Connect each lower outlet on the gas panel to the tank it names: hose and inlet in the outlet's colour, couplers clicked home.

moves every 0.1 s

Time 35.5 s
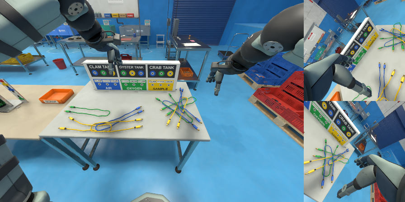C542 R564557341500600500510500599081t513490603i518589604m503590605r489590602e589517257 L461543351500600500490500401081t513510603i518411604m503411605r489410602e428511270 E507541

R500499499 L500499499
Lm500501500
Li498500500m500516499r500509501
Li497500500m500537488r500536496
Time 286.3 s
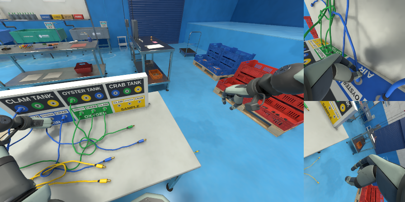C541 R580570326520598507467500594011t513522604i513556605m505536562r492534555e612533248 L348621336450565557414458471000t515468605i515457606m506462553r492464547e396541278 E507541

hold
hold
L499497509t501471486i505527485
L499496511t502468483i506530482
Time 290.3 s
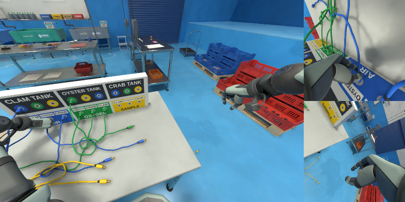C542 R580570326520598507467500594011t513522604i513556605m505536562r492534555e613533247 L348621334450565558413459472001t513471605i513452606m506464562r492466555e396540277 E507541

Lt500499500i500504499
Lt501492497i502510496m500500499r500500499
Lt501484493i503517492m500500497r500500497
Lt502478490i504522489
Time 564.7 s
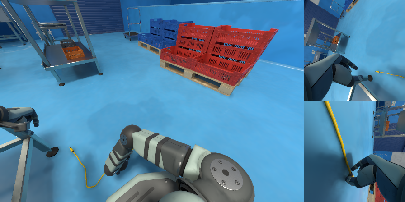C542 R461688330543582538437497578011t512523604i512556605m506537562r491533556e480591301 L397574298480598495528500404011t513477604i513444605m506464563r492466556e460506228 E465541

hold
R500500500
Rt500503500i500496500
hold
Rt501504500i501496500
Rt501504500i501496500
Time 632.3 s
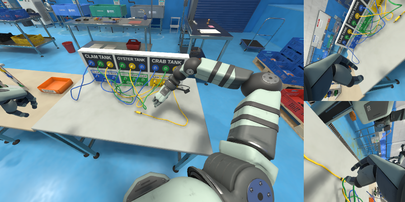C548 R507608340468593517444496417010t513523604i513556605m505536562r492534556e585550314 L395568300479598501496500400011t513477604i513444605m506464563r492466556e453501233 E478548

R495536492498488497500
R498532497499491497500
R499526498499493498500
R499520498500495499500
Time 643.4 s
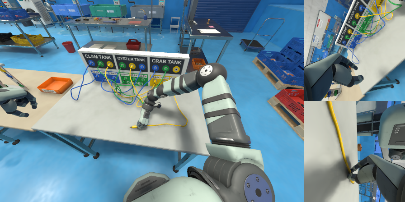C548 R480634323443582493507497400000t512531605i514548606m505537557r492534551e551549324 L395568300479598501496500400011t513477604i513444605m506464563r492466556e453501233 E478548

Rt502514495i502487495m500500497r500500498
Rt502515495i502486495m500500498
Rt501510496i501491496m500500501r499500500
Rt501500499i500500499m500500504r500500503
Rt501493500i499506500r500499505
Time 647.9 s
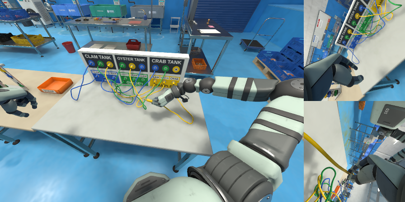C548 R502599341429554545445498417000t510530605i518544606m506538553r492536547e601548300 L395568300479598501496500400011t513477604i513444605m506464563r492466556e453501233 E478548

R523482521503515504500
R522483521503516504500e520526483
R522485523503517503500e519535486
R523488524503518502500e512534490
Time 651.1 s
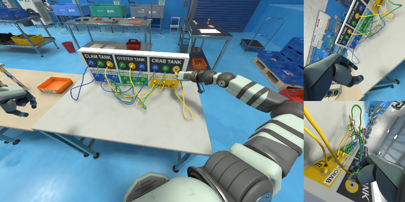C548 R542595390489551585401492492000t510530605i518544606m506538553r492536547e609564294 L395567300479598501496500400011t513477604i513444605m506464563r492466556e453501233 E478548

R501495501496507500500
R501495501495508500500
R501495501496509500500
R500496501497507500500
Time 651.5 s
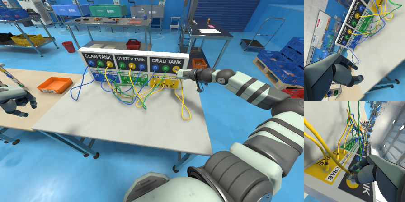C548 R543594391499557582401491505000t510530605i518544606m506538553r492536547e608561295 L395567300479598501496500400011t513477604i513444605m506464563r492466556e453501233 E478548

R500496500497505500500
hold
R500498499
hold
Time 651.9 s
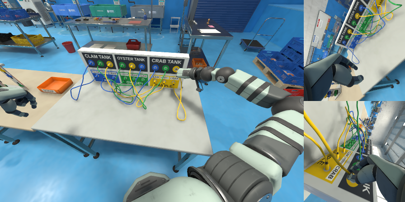C548 R543593392501559581401491508000t510530605i518544606m506538553r492536547e608560296 L395567300479598501496500400011t513477604i513444605m506464563r492466556e453501233 E478548

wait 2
R500499499
R500499500
R500500502
R501500502
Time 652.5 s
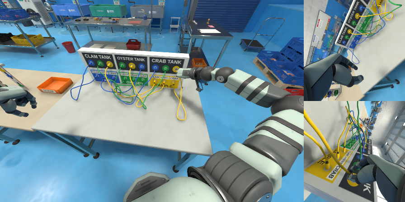C548 R544594393501559581401491508000t510530605i518544606m506538553r492536547e607559296 L395567300479598501496500400011t513477604i513444605m506464563r492466556e453501233 E478548

R500500501
R500499501
R500499500
hold
hold
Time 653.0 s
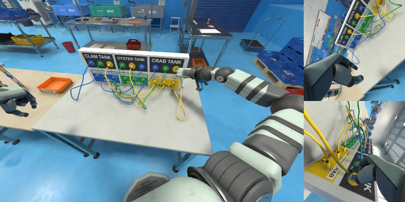C548 R544594393501559581401491508000t510530605i518544606m506538553r492536547e607559297 L395567300479598501496500400011t513477604i513444605m506464563r492466556e453501233 E478548

hold
R499498499
R498498500
R498497501
R499498501
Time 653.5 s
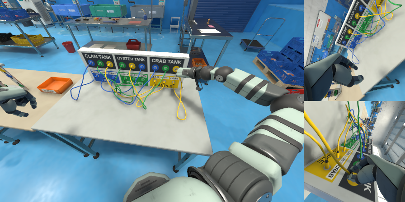C548 R543593394501559581401491508000t510530605i518544606m506538553r492536547e606558297 L395567300479598501496500400011t513477604i513444605m506464563r492466556e453501233 E478548

R500498501
R500499501
R500499501
hold
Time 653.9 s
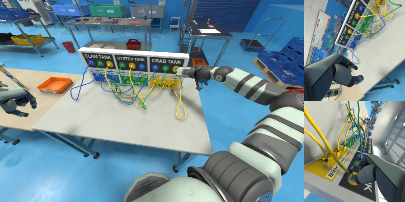C548 R544593395501559581401491508000t510530605i518544606m506538553r492536547e606558298 L395567300479598501496500400011t513477604i513444605m506464563r492466556e453501233 E478548

R500498500
hold
hold
hold
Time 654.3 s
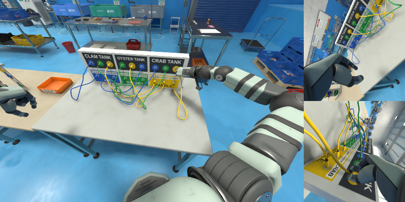C548 R544593395501559581401491508000t510530605i518544606m506538553r492536547e606557298 L395567300479598501496500400011t513477604i513444605m506464563r492466556e453501233 E478548

hold
hold
hold
R498498499499502500500
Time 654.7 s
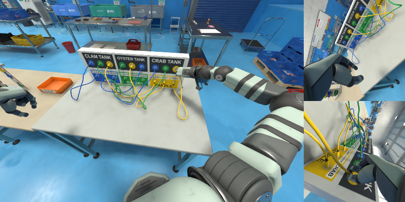C548 R544593395502559581401491508000t510530605i518544606m506538553r492536547e606557298 L395567300479598501496500400011t513477604i513444605m506464563r492466556e453501233 E478548

R497497499497505500500
R495496498495508501500
R494495499494510501500t504516495i499485494r500501500
R493495499493510501500t503514496i498487495r500501499
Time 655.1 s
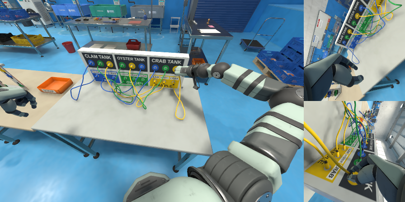C548 R542593395510565575403492521000t508529605i514544606m506538553r492536547e603554299 L395567300479598501496500400011t513477604i513444605m506464563r492466556e453501233 E478548

R494495500493511501500t504515495i500486494
R495494502494511501500t506518494i503484493
R495494503494511501500t506520493i503482492
R496495503493511501500t506522491i503479490e484487511
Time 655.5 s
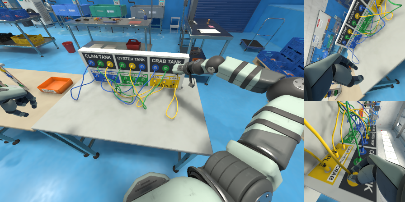C548 R540591395520573566407493536000t509530605i515544606m506538553r492537546e598547303 L395567300479598501496500400011t513477604i513444605m506464563r492466556e453501233 E478548

R496495503493511501500t506524491i503477489
R496496504494511501500t506526489i503475487
R496496504494510501500
R498496504496508501500
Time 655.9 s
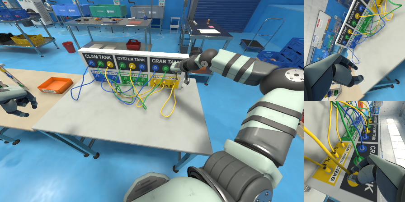C548 R538590396528579555413496549000t509530605i515542605m506538553r492537546e592543306 L395568300479598501496500400011t513477604i513444605m506464563r492466556e453501233 E478548

R499497505498505500500
hold
R502499503500501500500
R503500503
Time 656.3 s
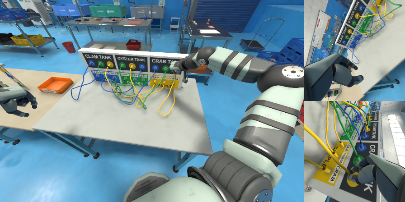C548 R538590396529580553415497552000t509530605i515542605m506538553r492537546e589541308 L395568300479598501496500400011t513477604i513444605m506464563r492466556e453501234 E478548

hold
hold
hold
hold
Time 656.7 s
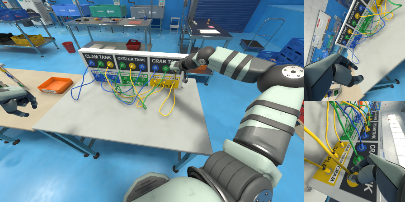C548 R538590396529580553415497552000t509530605i515542605m506538553r492537546e589541308 L395568300479598501496500400011t513477604i513444605m506464563r492466556e453501234 E478548

hold
hold
R503500502501497500500
R503500502502494500500
R504500501503491501500
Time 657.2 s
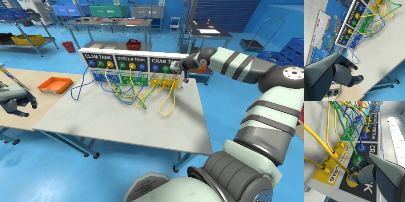C548 R538590396527579555413496548000t508530605i515542605m506538553r492537546e590542307 L395568300479598501496500400011t513477604i513444605m506464563r492466556e453501233 E478548

R503499498504488501500
R503499498504486501500
R502499498503486501500
R501499497504486501500
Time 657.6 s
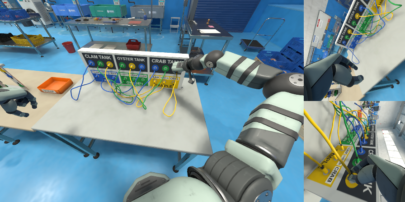C548 R539590396515577562405493532000t508530605i515543605m506538553r492537546e595546304 L395568300479598501496500400011t513477604i513444605m506464563r492466556e453501233 E478548

R501499497504486501500
R501499497503489500500
R500499498502492500500
R499498498501495500500
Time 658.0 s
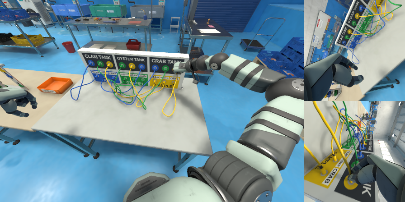C548 R539590395505574567402491516000t508530605i515543606m506538553r492537546e598549303 L395568300479598501496500400011t513477604i513444605m506464563r492466556e453501233 E478548

hold
hold
hold
hold
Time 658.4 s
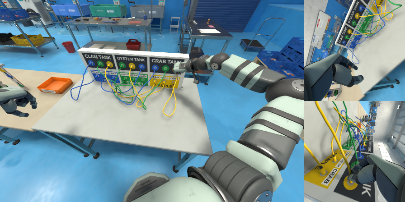C548 R539590395504574567401491515000t509530605i515543606m506538553r492537546e598549302 L395568300479598501496500400011t513477604i513444605m506464563r492466556e453501233 E478548

hold
hold
R500500497
R501500497t506522492i503481491m500499502r500499502
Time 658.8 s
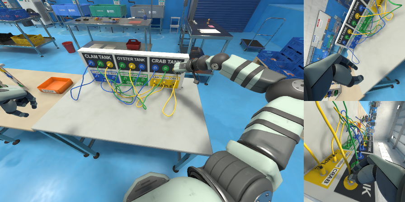C548 R539590395504574567401491515000t508530605i515543606m506538553r492536546e599549302 L395568300479598501496500400011t513477604i513444605m506464563r492466556e453501233 E478548

Rt505510497i501494497m500499506r500498505
R500499497t504498499i498507499r500499506
Rt504492500i498511499m500500505r500499507
Rt504489500i498513498m500500505
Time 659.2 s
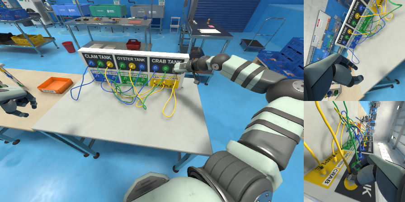C548 R539590395503574567401491514006t512526604i513552605m506537559r492534554e599549302 L395568300479598501496500400011t513477604i513444605m506464563r492466556e453501233 E478548

Rt502491500i499510500m500500502r500499503
Rt500497500i500504500m500500502
Ri500499501
hold
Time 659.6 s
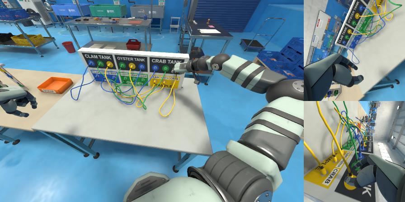C548 R540590395503574567401491514014t513521605i513558605m506537562r492534556e599549302 L395568300479598501496500400011t513477604i513444605m506464563r492466556e453501233 E478548

hold
hold
hold
hold
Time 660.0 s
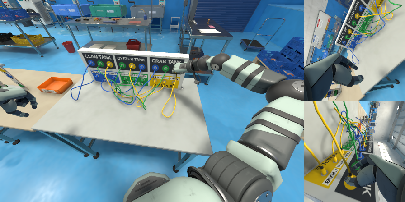C548 R540590395503574567401491514014t513521605i513557606m506537562r492534556e599549302 L395568300479598501496500400011t513477604i513444605m506464563r492466556e453501233 E478548

hold
hold
hold
hold
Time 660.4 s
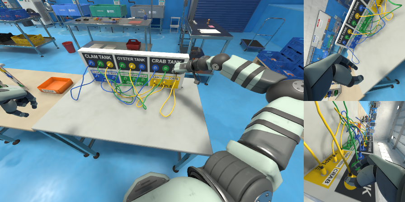C548 R540590395503574567401491514014t513521605i513557606m506537562r492534556e599549302 L395568300479598501496500400011t513477604i513444605m506464563r492466556e453501233 E478548

hold
R499499499501500500500
R499500499502500500500
R499500499503500500500
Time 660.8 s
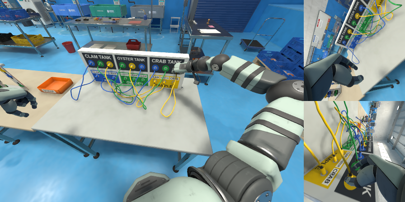C548 R539590395503573569401491514014t513521605i513557606m506537562r492534556e599549302 L395568300479598501496500400011t513477604i513444605m506464563r492466556e453501233 E478548

R499500499
hold
hold
Rt500502500i500497500
Rt500505500i501494500
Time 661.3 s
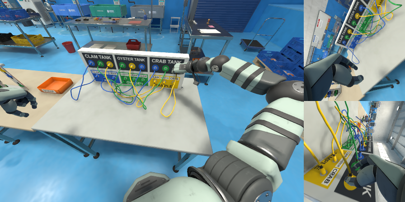C548 R539590395503572569401491514012t513522605i513556606m506537562r492534556e600550302 L395568300479598501496500400011t513477604i513444605m506464563r492466556e453501233 E478548

Rt500505500
Rt500505500i501494500
Rt500505500i500494500
Rt500505500i500494500
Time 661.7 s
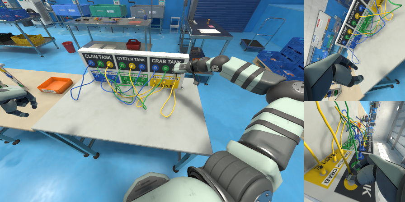C548 R539590395503572569401491514002t513528605i513549606m506537562r492534556e600550302 L395568300479598501496500400011t513477604i513444605m506464563r492466556e453501233 E478548

R499499498501500500500t500505500i501494500
Rt499505500i500499499
R500499499t500505498i501493497
Rt501515494i503482493m500500498r500500498
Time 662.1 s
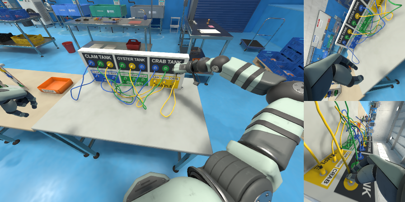C548 R539590395503571570401491514000t513529605i514546606m506537562r492534556e600550302 L395568300479598501496500400011t513477604i513444605m506464563r492466556e453501233 E478548

Rt502523491i505475489m500500497
Rt502525490i505476488r500500497
Rm500500497
Rr500500498
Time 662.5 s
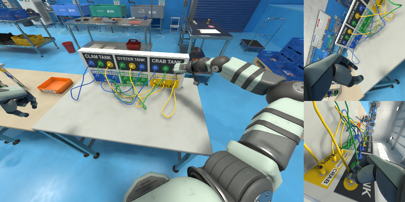C548 R539590395503571570401491514000t513531605i514545606m506537558r492534552e600550302 L395568300479598501496500400011t513477604i513444605m506464563r492466556e453501233 E478548

Rt501518493i503481492m500500497r500500498
Rt501515495i503483494r500500498
Rt501513496i502485495m500500497r500500498
Rt501512496i502486495r500500498
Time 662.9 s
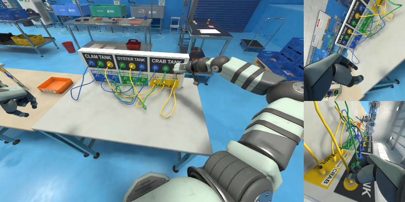C548 R539590395503571570401491514000t513530605i514545606m506537555r492534550e600550302 L395568300479598501496500400011t513477604i513444605m506464563r492466556e453501233 E478548

Rt502515495i503485494m500500498r500501498
Rt502520492i504480491m500501498
R500500500t502526489i502474487r500501499
R500499501t502528487i503471484r500501499
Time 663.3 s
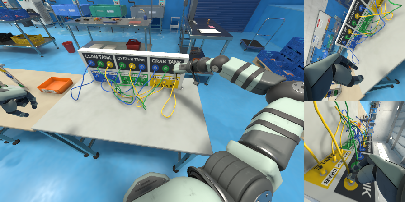C548 R539590395503571570401491514000t512531605i514545606m506538553r492535548e600550302 L395568300479598501496500400011t513477604i513444605m506464563r492466556e453501233 E478548

R501498503500501500500t504531484i506468481
R501498505t505534481i508465478r500501499
R502498507t505537478i508463474
R503499510t506538477i509462473
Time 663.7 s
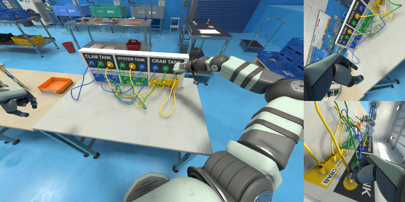C548 R539590397503572569401491514000t513531605i514545606m506538553r492536547e599550304 L395568300479598501496501400011t513477604i513444605m506464563r492466556e453501234 E478548

R505500513
R506501515
R507502517
R508502519
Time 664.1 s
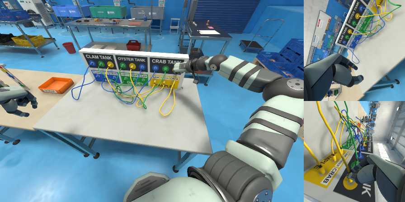C548 R540590399503572569401491513000t513531605i514545606m506538553r492536547e598549306 L395568301479598502496501400011t513477604i513444605m506464563r492466556e453501236 E478548

R508503519
Rt504535479i508465475
Rt504536478i508464474
hold
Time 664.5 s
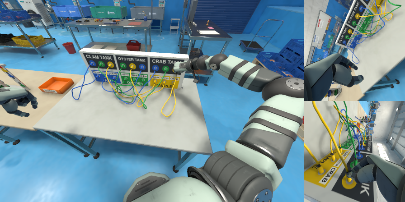C548 R540589400502572569401491513000t515533604i515543605m506538553r492536547e598549307 L395568301479598502496501400011t513477604i513444605m506464563r492466556e453501236 E478548

hold
hold
hold
hold
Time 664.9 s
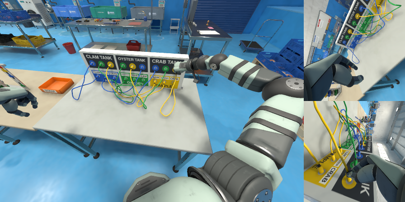C548 R540589400502572569401491513000t515533604i515543605m506538553r492536547e598549307 L395568301479598502496501400011t513477604i513444605m506464563r492466556e453502236 E478548

hold
R506505514
R505504511t502530483i506469480m500500501r500500501
R503502507t500513494i502488493m500499504r500499504
R501501504t498494499i498508499m500499507r500500505
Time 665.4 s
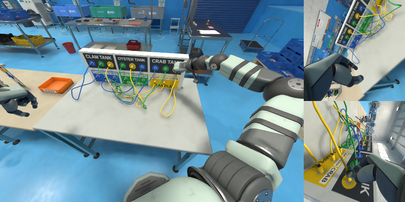C548 R539589398503572569401491514000t514533604i515543605m506537554r492536549e598549305 L395568301479598501496501400011t513477604i513444605m506464563r492466556e453501235 E478548

R500499501t498490500i498513500r500498506
R499498499t498498501i499505501m499500505r500498505
R498498497t498497501i499506501m499500502
R498497496t499496501i500503500m500500502
